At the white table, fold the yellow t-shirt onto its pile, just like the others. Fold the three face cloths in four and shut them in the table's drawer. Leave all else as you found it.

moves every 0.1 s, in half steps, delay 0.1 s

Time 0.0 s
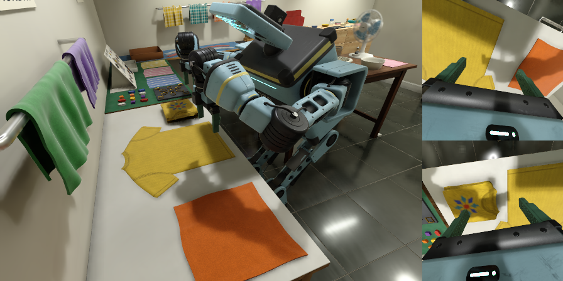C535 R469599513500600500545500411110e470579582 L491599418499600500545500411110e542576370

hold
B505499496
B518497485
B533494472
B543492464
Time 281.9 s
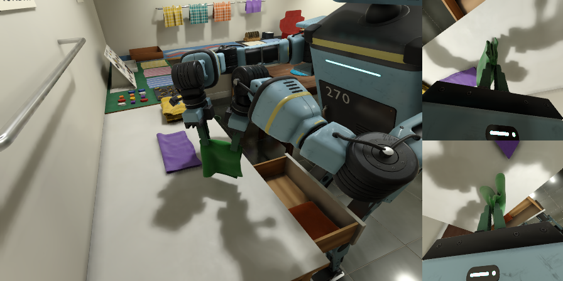C535 R492601395517598494534500594008e512557470 L513601388483598506466500406009e565567323

hold
hold
hold
hold
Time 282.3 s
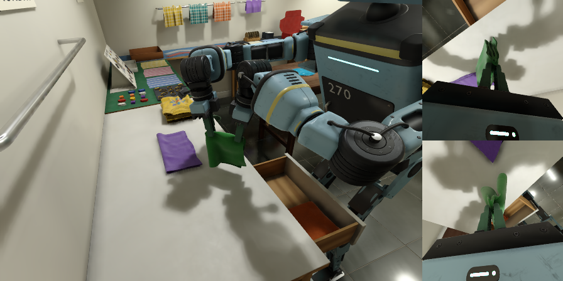C535 R495602403517598494536500593008e516557477 L515601395483598507463500407009e566567329

hold
hold
hold
hold
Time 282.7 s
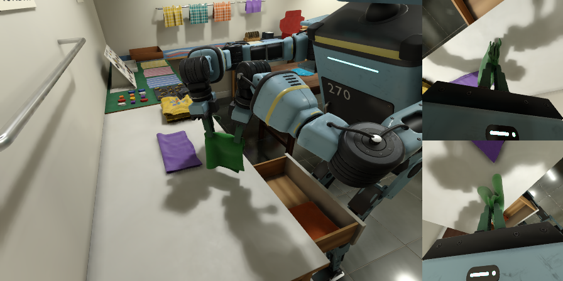C535 R495601403517598493536500593008e516557477 L515601395483598507463500407009e566567329

hold
hold
hold
hold
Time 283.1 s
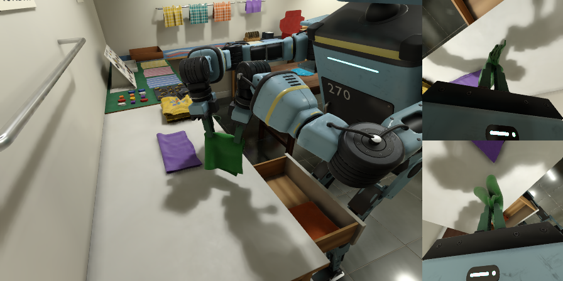C535 R495601403517598493536500593008e516557477 L515601395483598507463500407009e566567329

hold
hold
hold
hold
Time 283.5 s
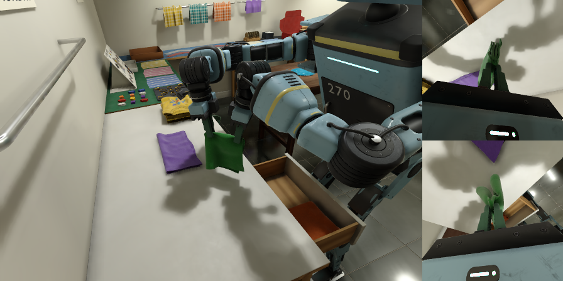C535 R495601403517598493536500593008e516557477 L515601395483598507463500407009e566567329

hold
hold
hold
hold
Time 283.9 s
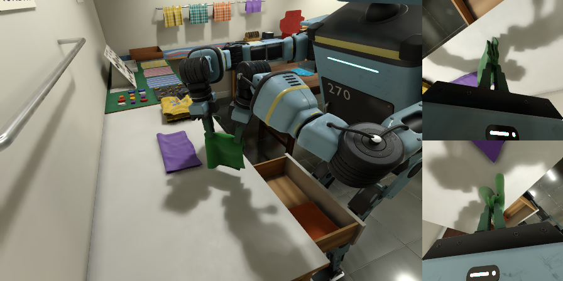C535 R495601403517598493536500593008e516557477 L515601395483598507463500407009e566567329

hold
hold
hold
hold
